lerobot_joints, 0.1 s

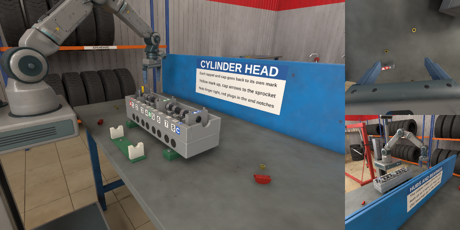R joints -15 42 -1 83 6 56 80, 630 155 960, -2 6 -100, -94 -34 0, 100. Torso joints 544. Base. Camera 78 -841 1156, 54 77 -34, 82 -57 -1
{"j1.pos": -14.5, "j2.pos": 42.1, "j3.pos": -1.3, "j4.pos": 82.6, "j5.pos": 5.8, "j6.pos": 55.8, "j7.pos": 80.4, "grip.pos": 91, "t1.pos": 543.8, "forward.pos": 0.0, "left.pos": 0.0, "turn_left.pos": 0.0}

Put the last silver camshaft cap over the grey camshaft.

{"j1.pos": -18.7, "j2.pos": 48.2, "j3.pos": -1.0, "j4.pos": 74.8, "j5.pos": 3.6, "j6.pos": 57.0, "j7.pos": 83.5, "grip.pos": 91, "t1.pos": 543.6, "forward.pos": -0.1, "left.pos": 0.0, "turn_left.pos": 0.0}
